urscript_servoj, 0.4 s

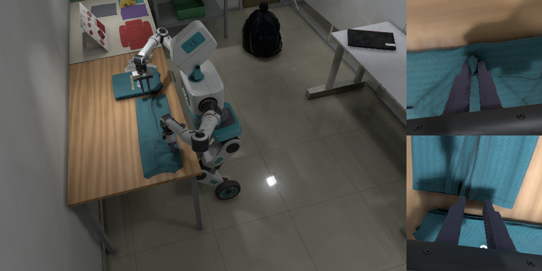R joints 129 65 -117 122 -72 89 -34, 366 -284 84, 1 0 -100, 100 -4 1, 30. L joints 128 60 -125 138 101 -76 69, 307 233 20, 0 0 -100, 3 100 0, 13. Torso joints 227. Base. Camera 408 1516 1580, -15 -64 -75, -96 28 -5
servoj([2.2544, 1.1271, -2.0377, 2.1300, -1.2564, 1.5620, -0.5993]) # right
rq_move(195) # right
servoj([2.2345, 1.0517, -2.1832, 2.4044, 1.7681, -1.3295, 1.2031]) # left
rq_move(229) # left
set_torso([0.227])
set_base([0.000, 0.000, 0.0000])

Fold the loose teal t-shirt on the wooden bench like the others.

servoj([2.2545, 1.1263, -2.0374, 2.1296, -1.2558, 1.5623, -0.5989]) # right
servoj([2.2382, 1.0484, -2.1787, 2.3986, 1.7790, -1.3389, 1.1952]) # left
rq_move(241) # left
